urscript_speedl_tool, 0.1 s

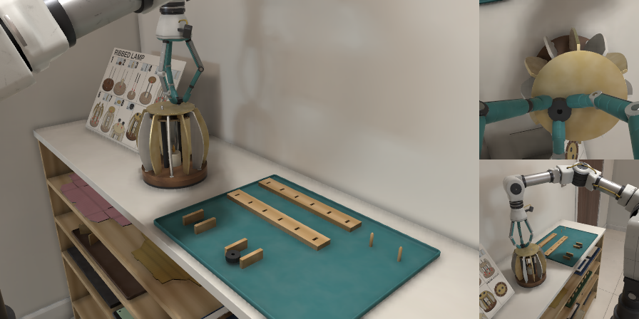R -156 271 1042, 0 100 1, -100 0 -1, 20, tips 0 -15 199, 14 8 199, -16 9 199. Base. Camera 478, 0 39 92, 100 1 0

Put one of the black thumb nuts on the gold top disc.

speedl(in_tool([-0.005, 0.003, 0.000, -0.01, -0.01, 2.15]), a=5)
rq_move(247)
set_thumb([0.000, 0.000, 0.000])
set_index([0.000, 0.000, 0.000])
set_middle([0.000, 0.000, 0.000])
set_base([0.000, 0.000, 0.00])
